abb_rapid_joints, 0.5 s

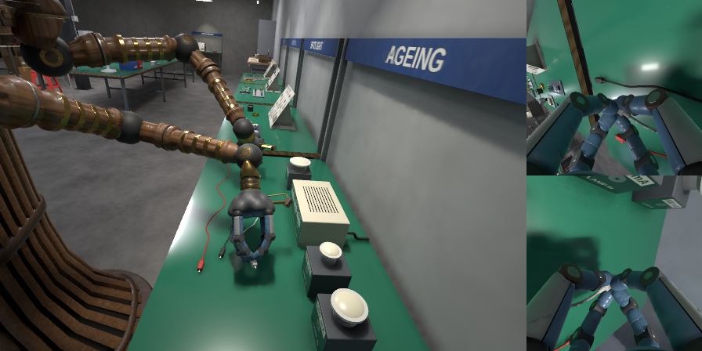R joints -64 65 96 101 74 68 -66, 622 -314 77, -9 -71 -70, -77 -40 50, 6, tips 0 -17 176, 7 -3 170, -2 9 171, -17 5 175. L joints 27 98 -128 94 -122 81 2, 796 314 76, 38 60 -70, 34 -79 -50, 6, tips 0 17 176, 7 3 171, -2 -9 171, -16 -6 176. Torso joints 293. Camera 467 -770 586, 29 83 -48, 95 -29 8
T_ROB_R: MoveAbsJ [-64.4,65.4,95.6,100.6,73.9,68.4,-66.3], vmax, fine, tool0;
T_ROB_R: g_MoveTo 6.5;
T_ROB_R: Set_thumb [0.0,-17.0,175.6];
T_ROB_R: Set_index [7.3,-2.7,170.2];
T_ROB_R: Set_middle [-1.5,9.1,171.1];
T_ROB_R: Set_ring [-16.6,5.3,175.5];
T_ROB_L: MoveAbsJ [26.6,98.2,-128.0,93.8,-121.5,81.2,1.8], vmax, fine, tool0;
T_ROB_L: g_MoveTo 6.3;
T_ROB_L: Set_thumb [0.0,16.7,176.2];
T_ROB_L: Set_index [6.9,2.7,170.7];
T_ROB_L: Set_middle [-1.6,-9.2,171.4];
T_ROB_L: Set_ring [-16.4,-5.7,175.7];
Set_torso [293.0];

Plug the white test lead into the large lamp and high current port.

T_ROB_R: MoveAbsJ [-76.9,65.7,98.4,110.3,86.4,52.6,-92.5], vmax, fine, tool0;
T_ROB_R: g_MoveTo 0.0;
T_ROB_R: Set_thumb [0.0,-3.0,167.6];
T_ROB_R: Set_index [-2.7,0.3,163.2];
T_ROB_R: Set_middle [0.5,-2.9,163.1];
T_ROB_R: Set_ring [3.4,-6.8,162.5];
T_ROB_L: MoveAbsJ [28.9,103.3,-130.4,106.5,-136.2,70.4,-5.1], vmax, fine, tool0;
T_ROB_L: g_MoveTo 0.0;
T_ROB_L: Set_thumb [0.0,-5.2,161.4];
T_ROB_L: Set_index [-12.2,-0.1,155.9];
T_ROB_L: Set_middle [0.3,12.0,155.6];
T_ROB_L: Set_ring [11.5,5.5,155.7];
